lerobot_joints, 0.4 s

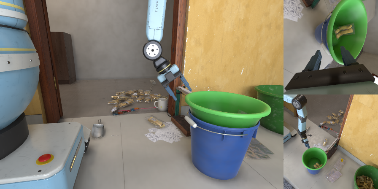R joints -13 87 -1 98 25 -41 96, 777 69 355, 58 -17 -80, 77 -23 60, 64. Camera 494 -542 534, 16 95 -28, 99 -17 0
{"j1.pos": -13.5, "j2.pos": 87.5, "j3.pos": -1.2, "j4.pos": 98.1, "j5.pos": 25.2, "j6.pos": -41.5, "j7.pos": 95.8, "grip.pos": 68}

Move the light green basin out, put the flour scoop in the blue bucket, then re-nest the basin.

{"j1.pos": -12.4, "j2.pos": 92.9, "j3.pos": -2.2, "j4.pos": 87.9, "j5.pos": 26.3, "j6.pos": -36.7, "j7.pos": 93.3, "grip.pos": 64}
